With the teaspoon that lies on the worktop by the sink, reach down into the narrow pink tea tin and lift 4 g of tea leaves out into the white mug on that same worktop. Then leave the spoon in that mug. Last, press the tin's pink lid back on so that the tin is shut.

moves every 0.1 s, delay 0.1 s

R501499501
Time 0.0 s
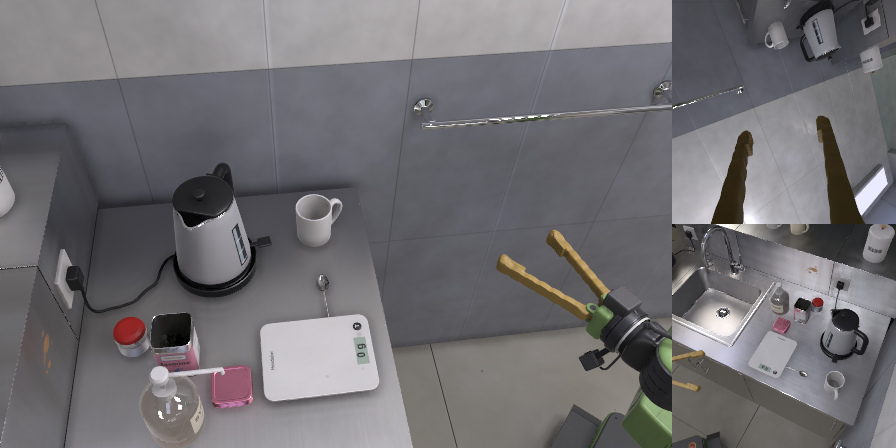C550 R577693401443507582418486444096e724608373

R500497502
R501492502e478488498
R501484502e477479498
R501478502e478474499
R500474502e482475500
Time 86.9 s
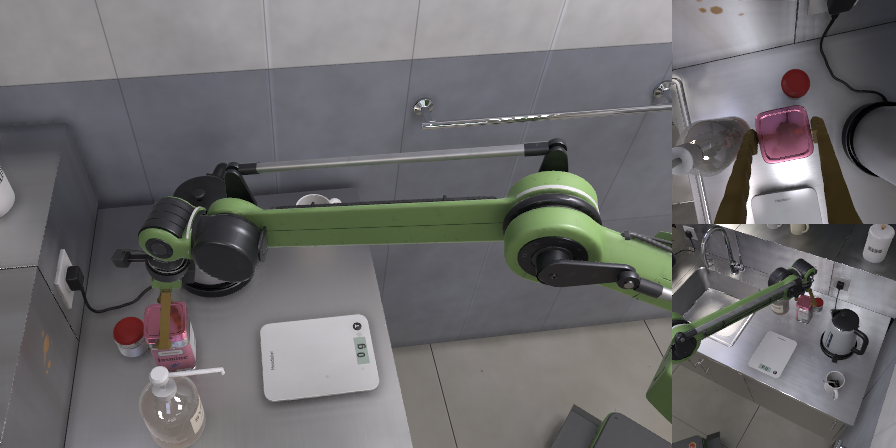C550 R428760407479598497485500599081e579661388

R501503501
R501505501
R501505501
R501503501
hold
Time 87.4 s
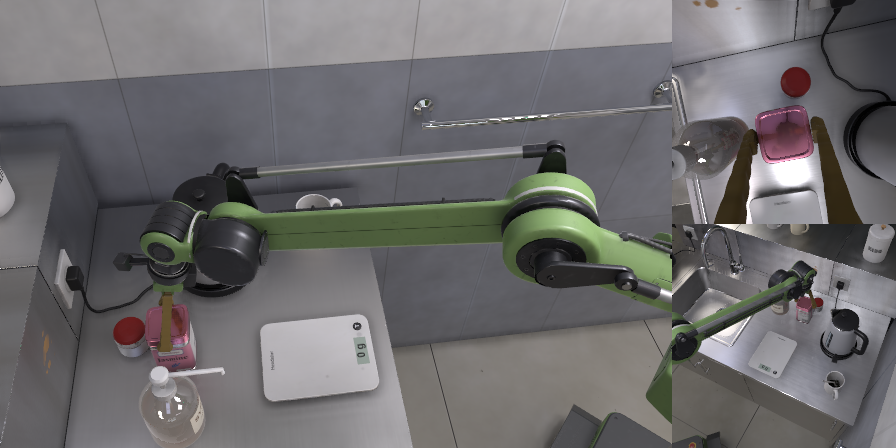C550 R429762407479598497485500599081e579662388

hold
hold
R500502501
R500505500
R501506500
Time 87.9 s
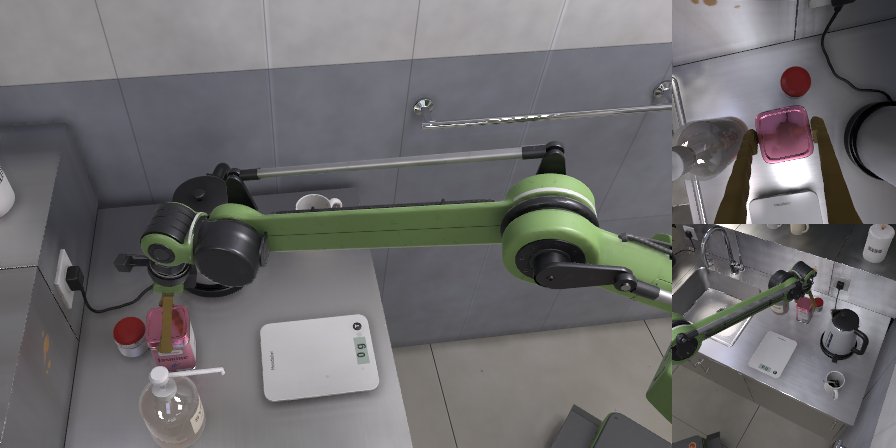C550 R428763407479598497485500599081e578663388

R501506501
R500509501
R500511501
R500512501
R500514501
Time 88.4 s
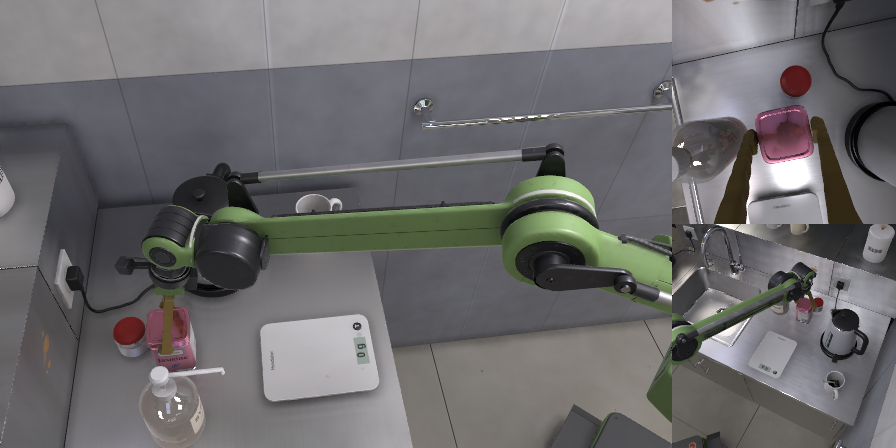C550 R429764407479598498485499599081e578663388

hold
hold
R500508501
R500502501
R500498501
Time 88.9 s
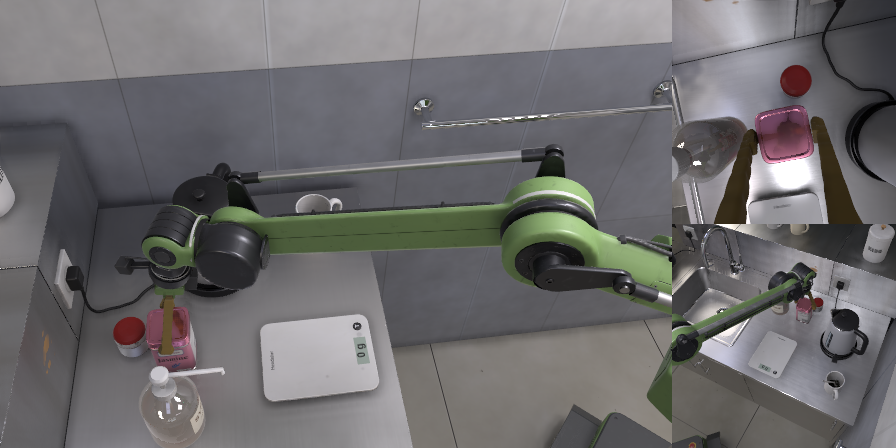C550 R429764407479598497485500599081e578663388

R500495501
R501493501
R501493501
hold
hold
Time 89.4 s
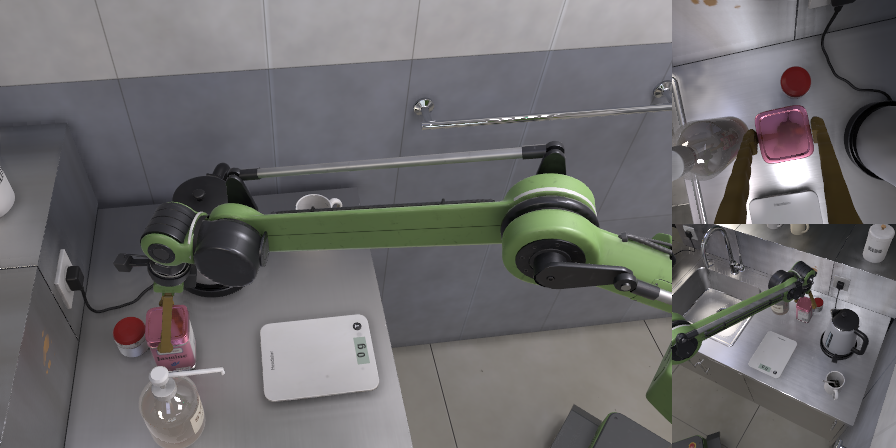C550 R428762407479598497485500599081e579662388

hold
R501501500
R501504500
R501504501
R501502501
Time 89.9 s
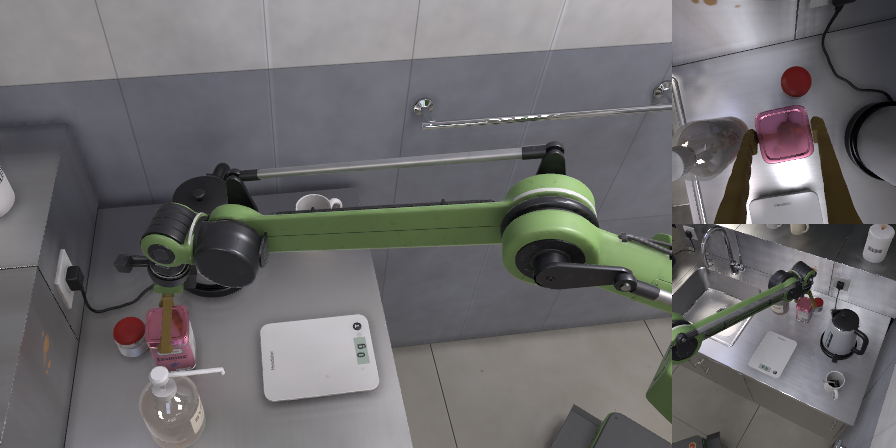C550 R429763407479598497485500599081e578663388

hold
R500499501
hold
hold
R501498501500500500513
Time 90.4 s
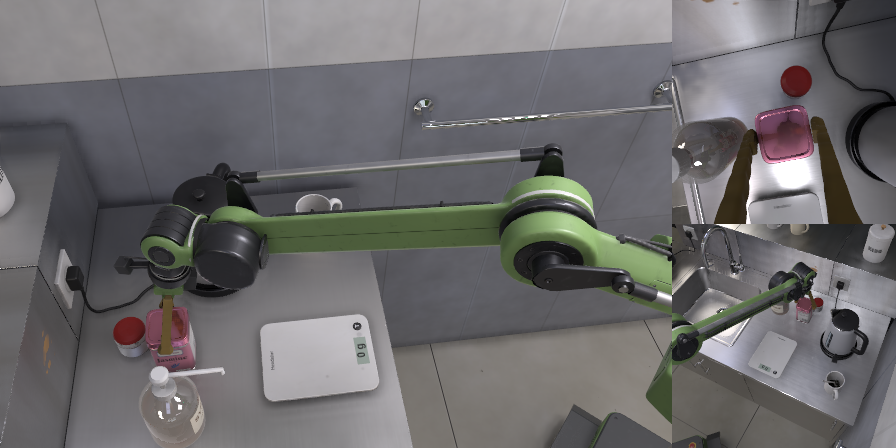C550 R428764407479598497485500599081e578663388

R501499501
hold
hold
hold
hold
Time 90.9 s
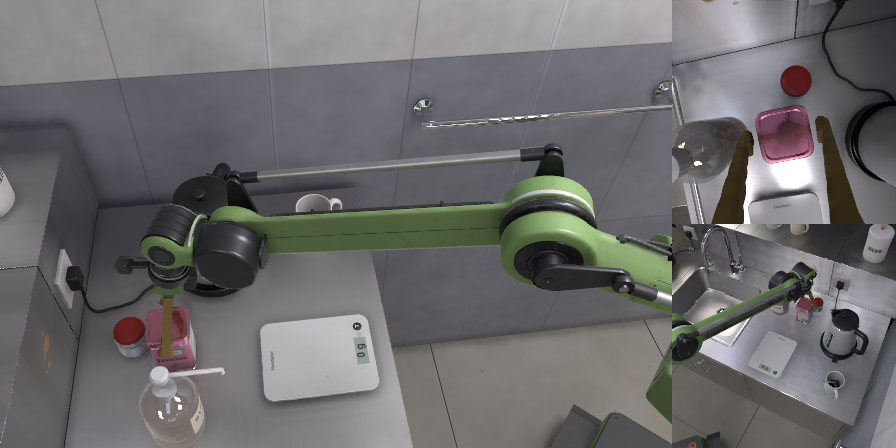C550 R428764407479598497485500599094e578663388

hold
hold
R501485501
R502470501
R507463500501500503500
R511463499502500505500
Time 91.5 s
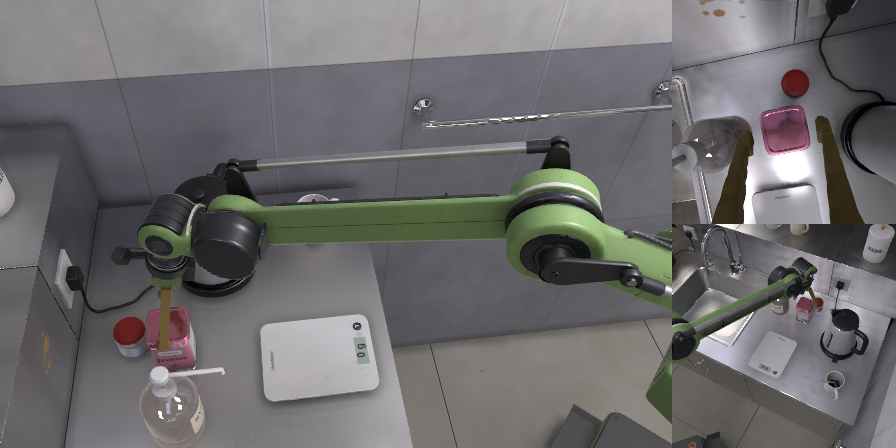C550 R429753407478597498485499599094e581654388

R515463498502501506500
R518466498503501507500
R521469498504500508500
R521471498504500508500
R518474499503501507500
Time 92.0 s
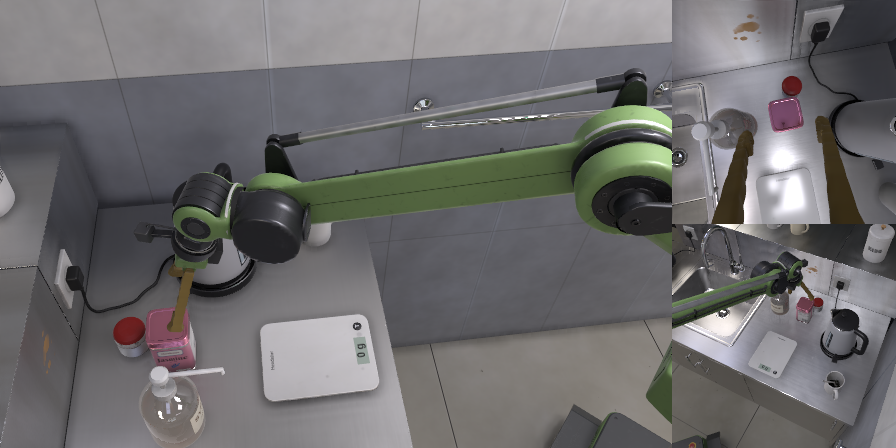C550 R439735405464593504487491599094e596626384

R513481500502501505500
R507491501
hold
hold
hold
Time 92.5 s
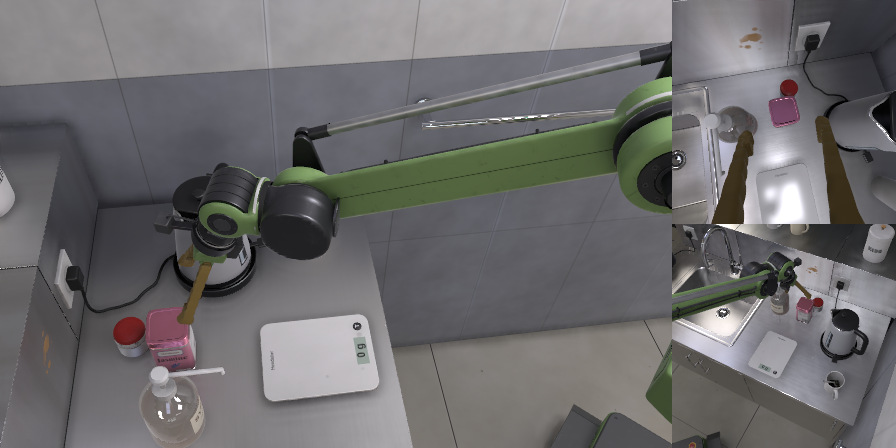C550 R442731405460592506488488599094e600620383

hold
hold
hold
hold
hold
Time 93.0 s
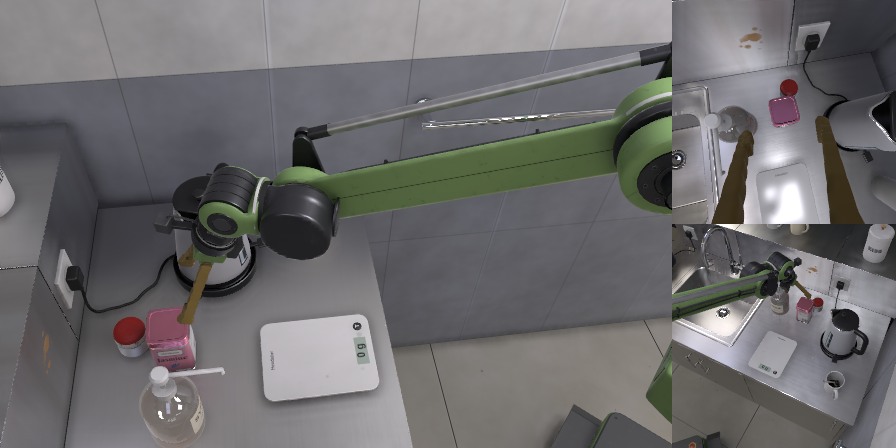C550 R443731405460592506488488599094e600620383

hold
hold
hold
hold
hold
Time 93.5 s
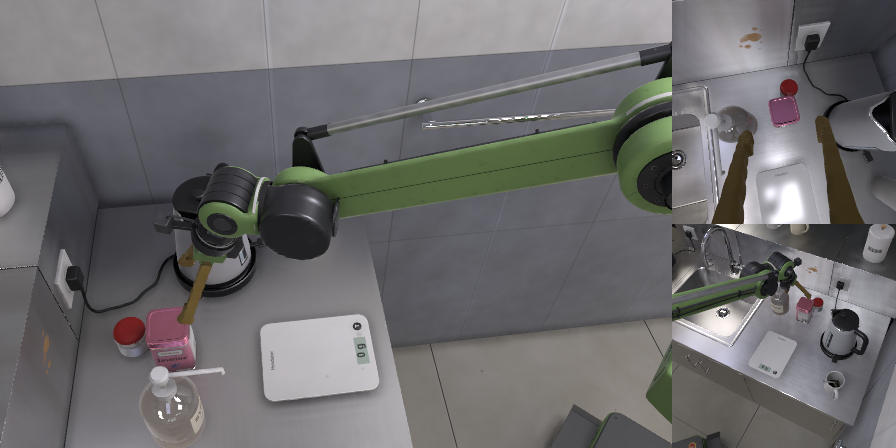C550 R442731405460592506488488599094e600620383

done
